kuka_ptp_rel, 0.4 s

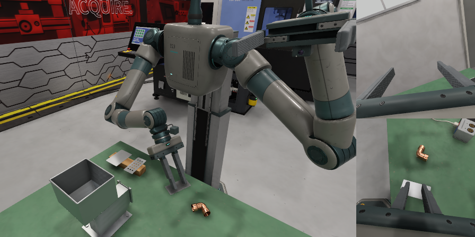R joints 42 1 -75 108 -141 78 8, 406 253 18, 9 57 -81, 99 -14 0, 35. L joints 23 58 46 142 -118 91 15, 474 518 547, 99 7 -7, 6 -98 -19, 128. Torso joints 770. Camera 810 624 593, -64 -60 -48, -69 72 1

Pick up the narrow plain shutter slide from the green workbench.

R: PTP_REL {A1 -3.15, A2 1.68, A3 -2.11, A4 7.63, A5 -5.43, A6 4.25, A7 5.87}
R: GRIP(35.3)
